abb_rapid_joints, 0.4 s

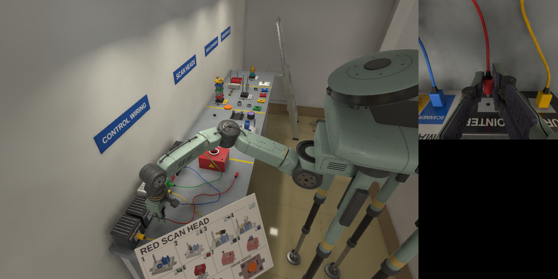R joints 9 108 -93 76 103 -89 66, 763 298 901, 9 0 -100, -1 100 0, 12. Torso joints 602. Base. Camera 376 703 1672, 29 -74 -61, -95 -32 -5
MoveAbsJ [9.1,107.8,-93.3,76.4,103.5,-89.3,66.3], vmax, fine, tool0;
g_MoveTo 12.2;
Set_torso [601.6];
Set_base [0.0,0.0,0.0];

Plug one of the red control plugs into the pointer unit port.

MoveAbsJ [7.2,106.6,-93.7,71.0,102.4,-89.9,62.8], vmax, fine, tool0;
g_MoveTo 0.4;
Set_base [0.2,0.0,0.0];
